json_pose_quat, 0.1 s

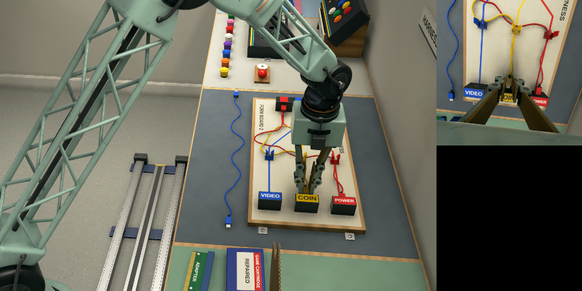R 459 -617 60, 0 0 -100, 0 -100 0, 14. Base. Camera -484 -444 978, 76 5 -65, 8 -100 1
{"arm": {"position": [0.459, -0.617, 0.060], "rotation": [0.001, 1.000, 0.000, -0.002], "gripper": 0.014}, "base": [0.000, 0.000, 0.000]}

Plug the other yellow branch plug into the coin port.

{"arm": {"position": [0.456, -0.616, 0.060], "gripper": 0.000}}
